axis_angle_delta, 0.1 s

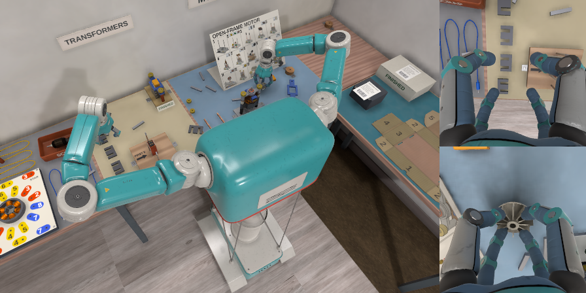R 462 -309 41, 1 1 -100, -63 78 0, 29, tips 0 -21 124, 22 0 122, 0 22 123, -19 0 127. L 374 461 230, 32 3 -95, 73 -64 22, 60, tips 0 37 123, 37 0 123, 0 -37 123, -37 0 123. Base. Camera -385 391 1128, 47 -26 -84, -47 -88 1

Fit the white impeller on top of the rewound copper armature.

right position: 0.1 0.0 5.1; gripper: 1.4; thumb: 0.0 1.2 -0.5; index: -1.1 0.0 -0.4; middle: 0.0 -1.2 -0.5; ring: 2.6 0.0 -1.3
left position: 0.0 0.0 0.0; gripper: 6.0; thumb: 0.0 0.1 0.1; index: 0.0 0.0 0.0; middle: 0.0 0.0 0.0; ring: 0.0 0.0 0.0
base: 0.0 0.0 0.0
